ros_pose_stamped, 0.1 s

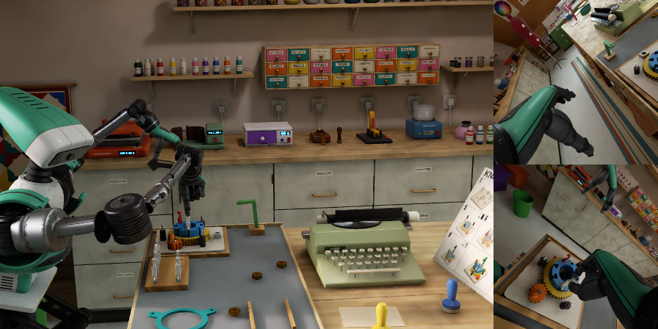R 479 99 135, 0 3 -100, 0 100 3, 0, tips 15 38 124, 16 58 125, 7 45 62, -10 42 56, -22 42 51. L 418 431 200, 0 -1 -100, -100 0 0, 96, tips 15 12 123, 21 -106 124, 4 -106 125, -13 -107 122, -28 -104 102. Base. Camera 527 -1713 701, 7 97 -23, 100 -8 -2
right_pose: {position: {x: 0.4788, y: 0.0992, z: 0.1347}, orientation: {x: -0.001, y: 1.000, z: 0.017, w: 0.002}}
right_gripper: {position: 0.0000}
right_thumb: {thumb_x: 0.0151, thumb_y: 0.0382, thumb_z: 0.1242}
right_index: {index_x: 0.0158, index_y: 0.0584, index_z: 0.1249}
right_middle: {middle_x: 0.0068, middle_y: 0.0453, middle_z: 0.0623}
right_ring: {ring_x: -0.0099, ring_y: 0.0420, ring_z: 0.0560}
right_little: {little_x: -0.0219, little_y: 0.0419, little_z: 0.0506}
left_pose: {position: {x: 0.4180, y: 0.4307, z: 0.2003}, orientation: {x: 0.707, y: -0.707, z: 0.003, w: 0.004}}
left_gripper: {position: 0.0960}
left_thumb: {thumb_x: 0.0151, thumb_y: 0.0120, thumb_z: 0.1231}
left_index: {index_x: 0.0211, index_y: -0.1057, index_z: 0.1242}
left_middle: {middle_x: 0.0040, middle_y: -0.1062, middle_z: 0.1253}
left_ring: {ring_x: -0.0125, ring_y: -0.1069, ring_z: 0.1216}
left_little: {little_x: -0.0281, little_y: -0.1044, little_z: 0.1022}
base: {forward: 0.0000, left: 0.0000, turn_left: 0.000}

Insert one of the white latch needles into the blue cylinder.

right_pose: {position: {x: 0.4780, y: 0.0994, z: 0.1293}, orientation: {x: -0.001, y: 1.000, z: 0.017, w: 0.002}}
right_gripper: {position: 0.0003}
right_thumb: {thumb_x: 0.0181, thumb_y: 0.0512, thumb_z: 0.1192}
right_index: {index_x: 0.0178, index_y: 0.0464, index_z: 0.1205}
right_middle: {middle_x: 0.0067, middle_y: 0.0453, middle_z: 0.0622}
right_ring: {ring_x: -0.0099, ring_y: 0.0430, ring_z: 0.0560}
right_little: {little_x: -0.0214, little_y: 0.0415, little_z: 0.0510}
left_pose: {position: {x: 0.4181, y: 0.4307, z: 0.2002}, orientation: {x: 0.707, y: -0.707, z: 0.003, w: 0.004}}
base: {forward: 0.0000, left: 0.0001, turn_left: 0.000}
